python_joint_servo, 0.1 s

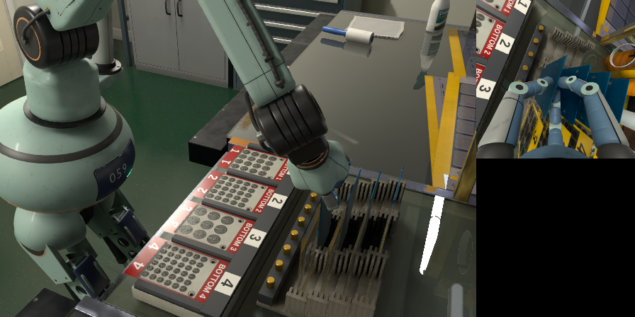R joints 19 37 94 51 55 -48, 542 -36 939, 19 57 -80, 98 -15 12, 10, tips 0 -13 146, 10 6 147, -12 7 146. Torso joints 284. Base. Camera 613 -677 1428, -29 77 -57, 93 36 1
arm.servo_j([0.337, 0.651, 1.638, 0.884, 0.967, -0.833])
arm.gripper.move(0.010)
arm.move_thumb(0.000, -0.013, 0.146)
arm.move_index(0.010, 0.006, 0.147)
arm.move_middle(-0.012, 0.007, 0.146)
torso.move(0.284)
base.move(0.000, 0.000, 0.000)

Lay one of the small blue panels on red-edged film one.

arm.servo_j([0.336, 0.652, 1.638, 0.884, 0.965, -0.833])
arm.gripper.move(0.003)
arm.move_thumb(0.000, -0.009, 0.146)
arm.move_index(0.006, 0.003, 0.147)
arm.move_middle(-0.009, 0.005, 0.146)
